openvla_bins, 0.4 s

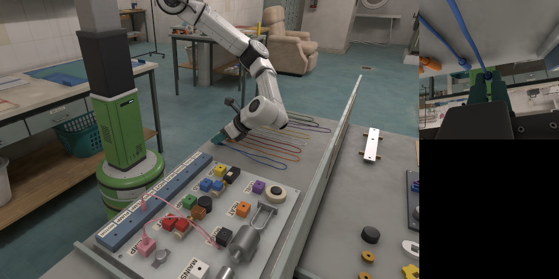R 28 -1 975, -61 40 68, -53 43 -73, 11. Base. Camera 535, -1 -86 -50

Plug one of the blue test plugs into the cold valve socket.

126 104 106 99 151 87 0 128 128 128
